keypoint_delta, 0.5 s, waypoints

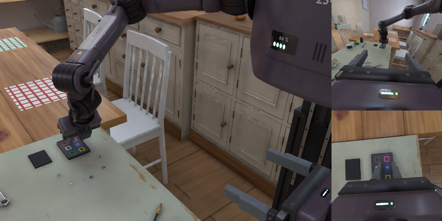R -273 549 794, -33 84 43, 80 0 60, 26. L 145 336 388, -70 7 72, 71 -5 70, 110. Camera 577, 0 49 87, 100 0 0

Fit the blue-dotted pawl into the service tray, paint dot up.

R513451483496500497503500502 L500500500501500500501500500
